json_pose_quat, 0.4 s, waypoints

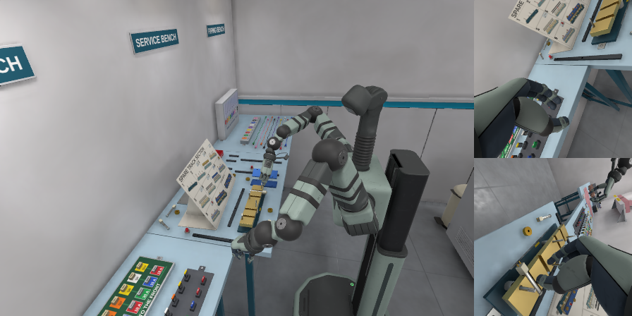R 446 -138 108, 27 0 -96, -2 100 -1, 12, tips 13 22 105, 13 57 105, 5 37 62, -8 34 55. L 429 369 150, 0 0 -100, -90 44 0, 22, tips 12 -22 104, 20 -57 105, 5 -57 105, -9 -34 55. Base. Camera 268 927 842, 25 -84 -48, -97 -25 -6
{"right": {"position": [0.446, -0.138, 0.108], "rotation": [0.136, -0.008, 0.991, -0.002], "gripper": 0.012, "thumb": [0.013, 0.022, 0.105], "index": [0.013, 0.057, 0.105], "middle": [0.005, 0.037, 0.062], "ring": [-0.008, 0.034, 0.055]}, "left": {"position": [0.429, 0.369, 0.150], "rotation": [0.000, 0.530, -0.848, 0.000], "gripper": 0.022, "thumb": [0.012, -0.022, 0.104], "index": [0.020, -0.057, 0.105], "middle": [0.005, -0.057, 0.105], "ring": [-0.009, -0.034, 0.055]}, "base": [0.000, 0.000, 0.000]}

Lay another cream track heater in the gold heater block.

{"right": {"thumb": [0.013, 0.021, 0.105], "middle": [0.005, 0.036, 0.062]}, "left": {"gripper": 0.054, "thumb": [0.013, 0.008, 0.104], "index": [0.016, -0.087, 0.105], "middle": [0.005, -0.036, 0.069]}}
